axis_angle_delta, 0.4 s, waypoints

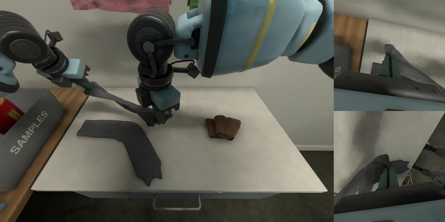R 442 22 944, -1 0 -100, -84 -54 1, 4. L 589 287 947, 46 -3 -89, -6 -100 0, 5. Base. Head 0 48. Camera 219 0 1222, 67 0 -74, 0 -100 0

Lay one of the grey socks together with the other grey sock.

right position: -6.9 2.9 -9.5; rotation: 0.42 -0.89 -0.19 2.0; gripper: 0.1
left position: -6.4 2.9 -9.4; rotation: 0.08 0.99 0.09 9.6; gripper: 0.7
base: 0.0 0.0 0.0
